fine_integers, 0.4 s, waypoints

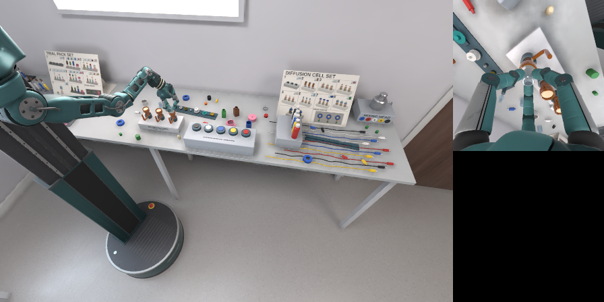R 47 570 148, 1 0 -100, -76 -65 -1, 16, tips 0 -16 152, 13 8 153, -16 9 152. Base. Camera 827 -141 986, -31 53 -79, 88 47 -3
4700,56962,14825,-28474,13130,-112,1617,0,-1590,15203,1328,767,15273,-1552,896,15225,0,0,0

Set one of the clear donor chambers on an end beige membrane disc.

4699,56972,14727,-28482,13130,-118,2325,0,-1902,15224,1611,914,15299,-1833,1043,15245,-1,0,2
